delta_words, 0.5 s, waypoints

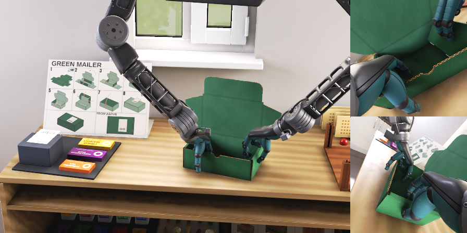R 271 804 1590, -16 98 12, -81 -20 56, 27, tips 15 25 124, 24 67 126, 6 67 125, -10 40 66. L 102 847 1619, 9 99 -8, -39 -3 -92, 73, tips 14 -2 124, 24 -91 126, 6 -89 125, -10 -40 66. Base. Camera 867, 0 38 92, 100 -1 0

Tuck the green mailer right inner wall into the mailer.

R right 3 down 8 away 2 tipnear 6 ccw 3 tipright 11 close 3t500501500i500500500m500498500r500500500 L left 1 down 13 tipnear 2 cw 1 open 6t500500500i500501500m501487503r500500499 B500500500
